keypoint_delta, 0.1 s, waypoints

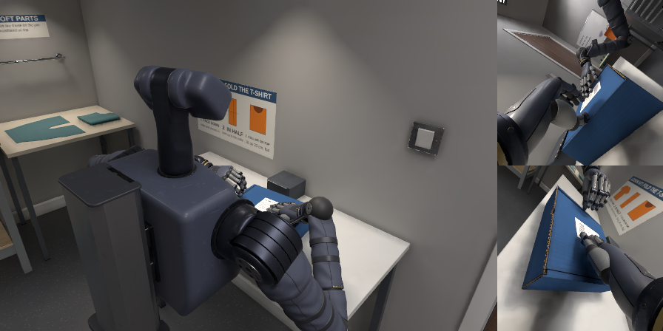R 139 683 894, 1 97 23, -52 -19 83, 29, tips 55 104 74, 27 143 97, 5 153 102, -18 145 97, -40 122 86. L -32 625 1035, 70 70 -16, -50 63 59, 24, tips 15 -28 124, 21 -67 126, 4 -67 125, -12 -68 122, -27 -69 109. Base. Camera 1549, 1 44 90, 100 -1 0

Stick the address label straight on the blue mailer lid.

R508508500498498502514507478t500500500i500495506m500487512r500499501 L501509502485520517515483484t507528502i500500500m500501500r500500500l500500500 B501500500
